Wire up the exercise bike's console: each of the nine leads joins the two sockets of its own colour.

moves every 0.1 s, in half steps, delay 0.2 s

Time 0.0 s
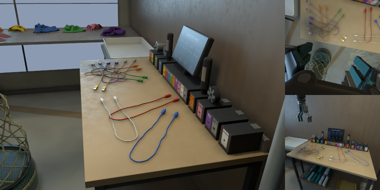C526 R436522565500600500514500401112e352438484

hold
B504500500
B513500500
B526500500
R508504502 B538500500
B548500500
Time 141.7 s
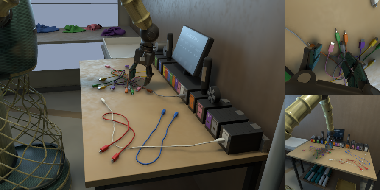C526 R499616539489599506410488542081e438460517

hold
R501502498
hold
hold
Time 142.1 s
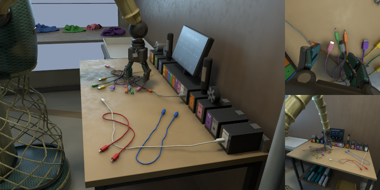C526 R497616540500600500410500543080e436457524

hold
hold
hold
R501500498
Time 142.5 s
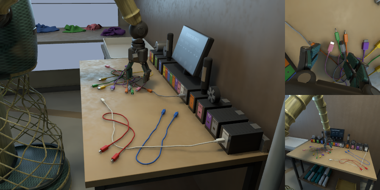C526 R497616540500600500410500543080e436457524

hold
hold
R504512499502502499460
R511524499505506497460
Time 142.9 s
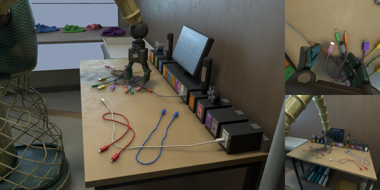C526 R497616540500600500410500543080e436457524

R513540499507508498460
R513548499507508498460
R508538500505504497479
R502522501
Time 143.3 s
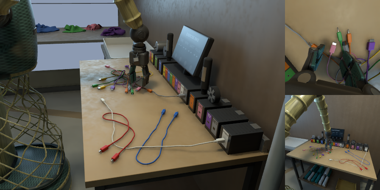C526 R499622539502600504411500547040e441463521

R499510502
R498506501
hold
R499506502499500502477
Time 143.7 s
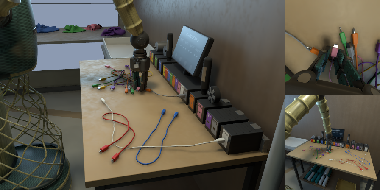C526 R500626539503600505412500548023e442465521

hold
R498504501
hold
hold
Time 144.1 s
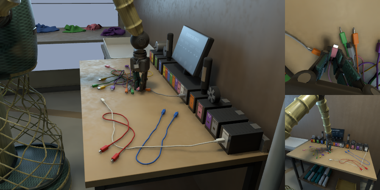C526 R500626539503600505412500548016e442465521

hold
R498486501498500501500
R498466501497498503500e483478502
R502434499495488503500e469462494
R508414492493474502500e460452486
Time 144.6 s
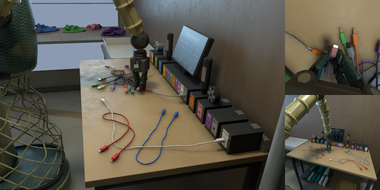C526 R500625539502600504412500548016e440462521

R515428483493450502500e471468461
R523456477496430501500
R528484470499418502500
R530498471500414500500
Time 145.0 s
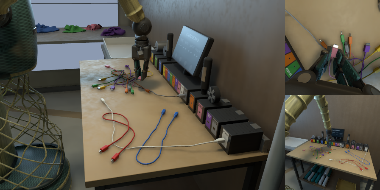C526 R502609537501600500402501522016e434456514

R530502473500414500500e512536414
R533500476500414500500e512540414
R537502477500414500500e512546421
R543504476501414498500e512550429
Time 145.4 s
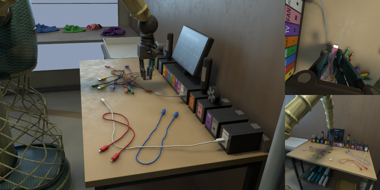C526 R510609530500600500413500451016e437463495

R549502478501414498500e515554434
R553502481500414500500e518558440
R554502481500414500500
R554506481500416500500
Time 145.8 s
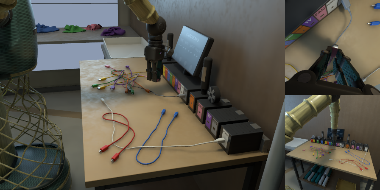C526 R519609526500600500453500412016e440475481

R554514483501424498500
R549526488501436498500e524562479
R536538495501460498500
R523544500500484500500
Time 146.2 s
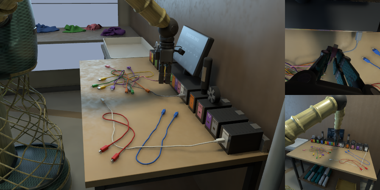C526 R530612522500600500510500401016e445488474

R511532505
R503514505
R501502502501500498500
hold
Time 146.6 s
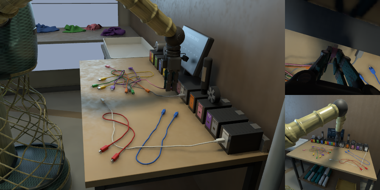C526 R535620522500600500523500403016e448494476

hold
hold
hold
hold
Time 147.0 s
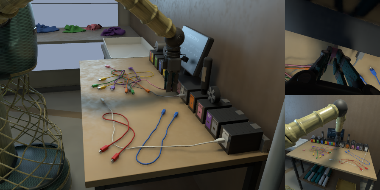C526 R535620522500600500523500403016e448494476

hold
hold
R498498501
hold
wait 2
